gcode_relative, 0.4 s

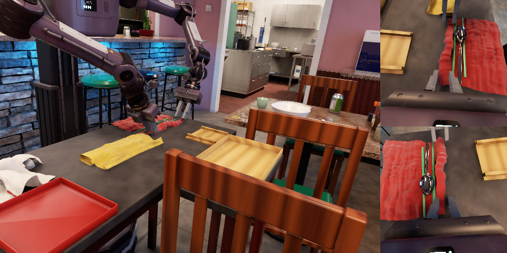R 389 21 23, 0 53 -85, 100 1 0, 22. L 393 214 32, 1 -57 -82, -100 -1 0, 26. Base. Camera 987 -743 379, -47 82 -33, 85 52 8

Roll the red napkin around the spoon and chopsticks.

T1 G91 G1 X-6.4 Y0.0 Z-4.6
T2 G91 G1 X-0.9 Y-0.3 Z-8.9
